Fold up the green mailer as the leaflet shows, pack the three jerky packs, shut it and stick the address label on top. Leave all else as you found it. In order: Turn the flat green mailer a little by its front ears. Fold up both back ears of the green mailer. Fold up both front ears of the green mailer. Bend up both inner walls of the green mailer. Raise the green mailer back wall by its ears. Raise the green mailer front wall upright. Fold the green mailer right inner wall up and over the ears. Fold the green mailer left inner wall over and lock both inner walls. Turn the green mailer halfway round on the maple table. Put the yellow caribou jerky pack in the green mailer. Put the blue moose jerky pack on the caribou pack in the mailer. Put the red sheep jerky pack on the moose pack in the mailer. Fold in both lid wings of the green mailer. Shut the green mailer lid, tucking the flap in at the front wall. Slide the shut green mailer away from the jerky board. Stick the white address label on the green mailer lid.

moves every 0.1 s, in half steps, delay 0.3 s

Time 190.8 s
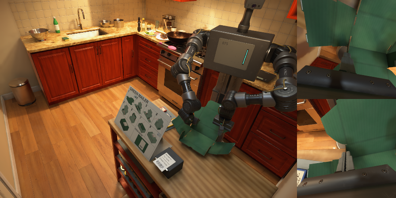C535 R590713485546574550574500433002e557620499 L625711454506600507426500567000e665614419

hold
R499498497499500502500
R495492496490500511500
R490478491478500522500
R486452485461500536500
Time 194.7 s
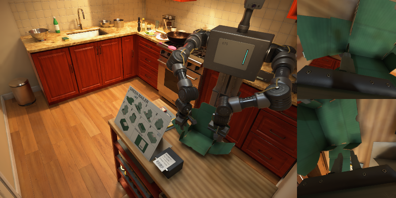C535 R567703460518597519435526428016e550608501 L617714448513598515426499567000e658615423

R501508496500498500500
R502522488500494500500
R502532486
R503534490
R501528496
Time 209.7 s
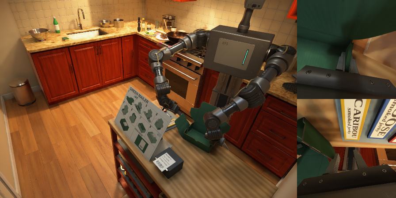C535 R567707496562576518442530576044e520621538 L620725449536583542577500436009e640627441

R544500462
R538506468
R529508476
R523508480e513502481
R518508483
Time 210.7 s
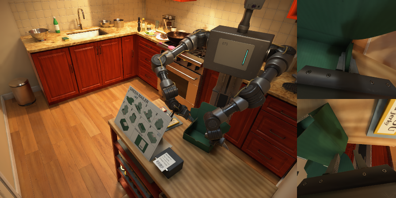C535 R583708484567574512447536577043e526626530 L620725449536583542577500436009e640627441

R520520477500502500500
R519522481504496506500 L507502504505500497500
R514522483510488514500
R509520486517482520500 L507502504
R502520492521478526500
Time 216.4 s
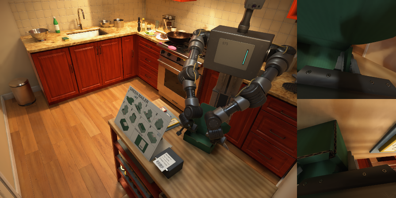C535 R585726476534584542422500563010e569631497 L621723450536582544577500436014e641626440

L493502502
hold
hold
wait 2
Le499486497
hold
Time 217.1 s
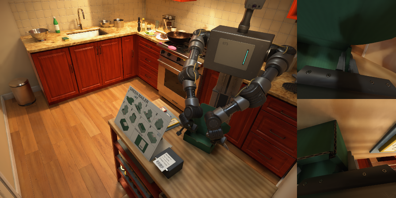C535 R585726476534584542422500563009e569631497 L621723450537582543577499437009e640626440

L493504502
L493512502504502501500
L493518502504502499500
L493522502505502497500
L493524502
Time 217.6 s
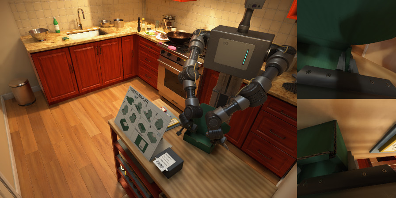C535 R585726476534584542422500563010e569631497 L621723450537582543577499437009e640625440

R508512520512502489500 L493524502
hold
L494518504508502496500
hold
hold
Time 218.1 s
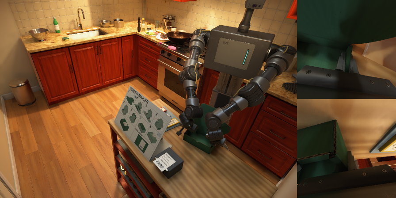C535 R585726476534584542423500563010e570631497 L621725449536583543577499437010e639627442

R507512517 L498514508510500495508
R503508509506500494500 L495506503508500496500
R500502500501500498500 L495494496505502497500
R500502500500498500500 L494488485497502501500
R503500505 L487484475486502510500
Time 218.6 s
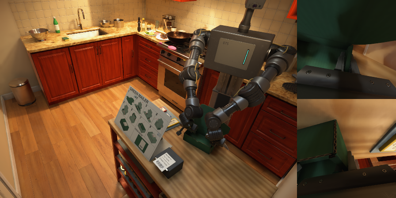C535 R585726476534584542423500564010e570631497 L620725449535584542577500437017e639627442

L480486466474500521500
L475490460468500527500
L474496464470500526500
L473498472477500520500
L482500486486500512500
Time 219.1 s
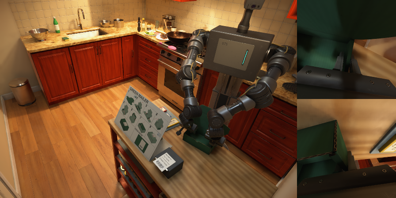C535 R585726475533585540423500564010e567630498 L615723442523593528577500436017e647620431

hold
hold
hold
hold
hold
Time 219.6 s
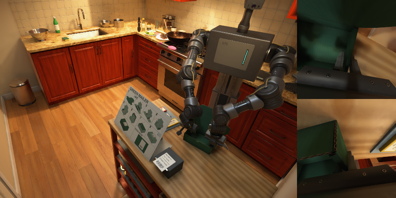C535 R585726475534585541423500564009e567630498 L612722438514598517577500436017e651617428

hold
L498502499
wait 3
R501502504503500499515 L500500500500500500482
hold
hold
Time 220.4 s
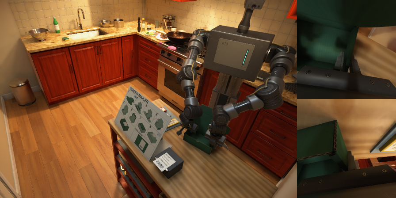C535 R585726475533585541423500564009e567630498 L612722438514598517577500436017e651618428

R501502503
R496486499
R490458491503500497500
R476426482498498499500
R464398476489496507500e426406507
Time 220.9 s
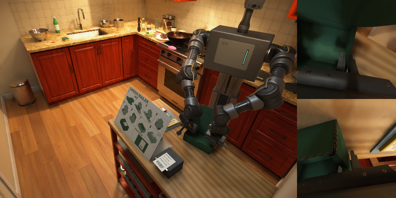C535 R585725475534585541423500564024e567629498 L612722438514598517577500436009e651618428

R452392478477490513500e396384527
R445398482464482520500e393386543
R448416491460466519500
R460440502467446510500
R472466514478430503500
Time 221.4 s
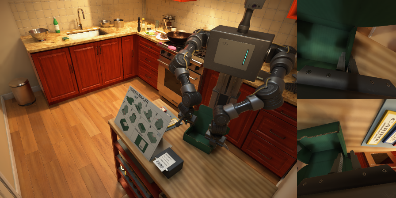C535 R576704470526591533420502560024e553612500 L612722438514598517577500436009e651617428

R479480520484422497500
R484488518490434497500
R491494510494466498500 L500500500
hold
R500500500
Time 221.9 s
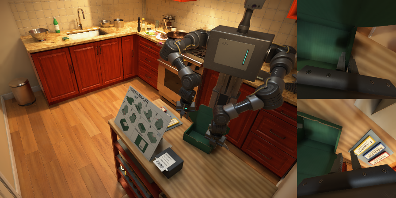C535 R568692472508598518401507508024e539594508 L612722438514598517577500436009e651617428

hold
R496498505498482499500e502488501 L500496500
R489492515492450498500 L500488500
R482486524489424496500 L500478500500504500500
R479484527487416496500 L500470500500512500500
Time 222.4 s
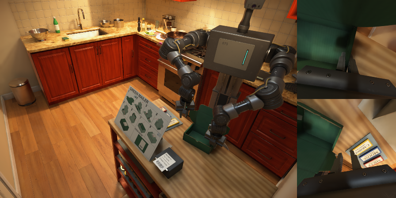C535 R567692473507598517400508498024e538593509 L612722438514598517577500436009e651617428

R479486527486414498500e479460527 L501474503502524501500
R481486525486414498500e478460529 L502486501503534499500
R477480524489416496500e474462536 L500496500501544498500
R472476522489416496500e472464541 L498502499500556500500
R457458515490416497500e467466550 L495500503499562502500
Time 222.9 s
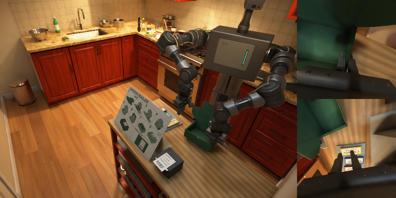C535 R562688479501600508424506435024e534585514 L612717438516598515569500427009e651613427

R440436510494414498500e467458556 L494498504500564500500e480500517
R428418502499414497500e473452558 L494498504498562499500
R421410497501414498500e480450555 L494500506500562500500
R423412496500420500500 L490500505500564500500
R435426498500432500500 L487500506500564500500e480502517
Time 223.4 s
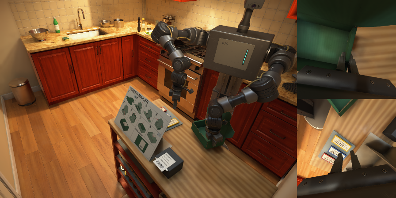C535 R551677483500600501491501400024e526575526 L611717438522597506524500403009e645610431

R458452499500454500500 L484500510500562500500
R481476500 L486498512500562500500e487502513
R496494501 L484500511500562500500e487502513
R500500500500500500500 L479500512500564500500e487496515
L478500516500564500500e490504511
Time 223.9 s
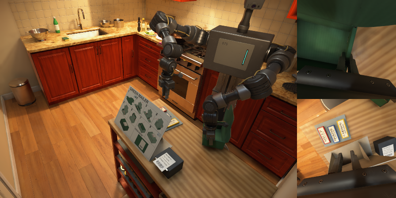C535 R535659482501600501546500411024e524563537 L608717440521597493467500405009e639610436

R500500500 L475498517500564500500e496514507
L475500517500562500500e496510507
L473500519500564500500e496504507
L470498522500564500500e490504511
L469500525500562500500e492508510
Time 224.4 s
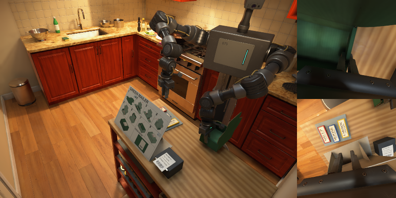C535 R535659483501600501546500411024e524562537 L602717444514597482421500439009e637611439

L466498527499564502500e493506508
L468500527499564502500e496504505
L465500529500562500500e496506507
L463500530500564500500e492506510
L462500532500564500500e487500515
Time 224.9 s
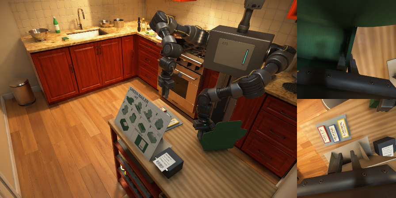C535 R535659482501600501546500411024e524562537 L594717450502597478400500492009e635612441

L460498533500564500500e492504510
L462498532500558500500e492506510
L467500529500550500500e495506509
L474498523499540502500e496508507
L481500519499530502500e499510504
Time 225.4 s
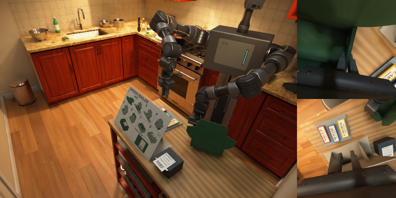C535 R535659482501600501546500411024e524562537 L584717458490598480412500547009e633613444

L488508511500518500500e498512506
L494522504500508500500
L499528502
L502524501
L500514500
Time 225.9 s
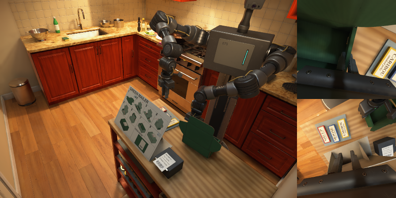C535 R535659482501600501546500411024e524562537 L579718462484597484428500570009e632615446

hold
hold
hold
hold
hold
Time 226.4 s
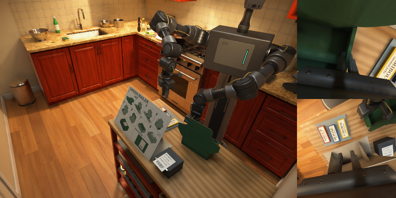C535 R535659482501600501546500411024e524562537 L579722462484597484429500570009e632619447

hold
hold
L500500500500500500531
hold
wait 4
L504482501
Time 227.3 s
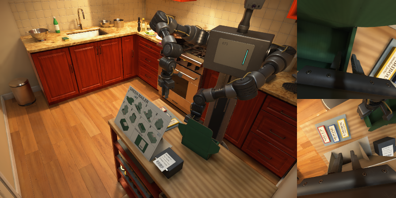C535 R535659482501600501546500411024e524562537 L579722462484597484428500570037e632619447

L507454504
L513422504
L527402502503502499500
L547394492506502496500
R502498501 L568400478507500492500
